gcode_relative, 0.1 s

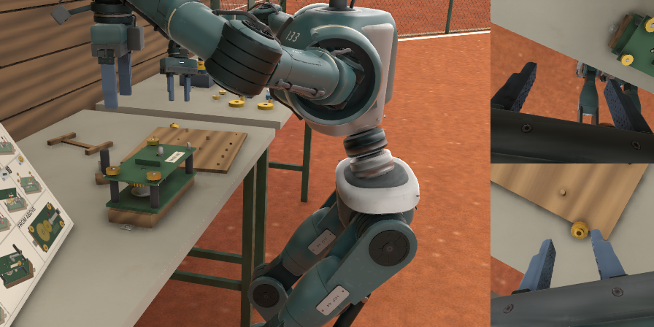R 461 -503 103, -6 35 -94, 82 55 15, 42. L 417 322 317, 0 0 -100, 0 -100 0, 80. Base. Camera 143 1269 559, 6 -93 -35, -100 -7 2

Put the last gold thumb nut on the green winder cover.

T1 G91 G1 X0.6 Y-0.6 Z-5.6 A1.4 B0.9 C-3.3 S42.3
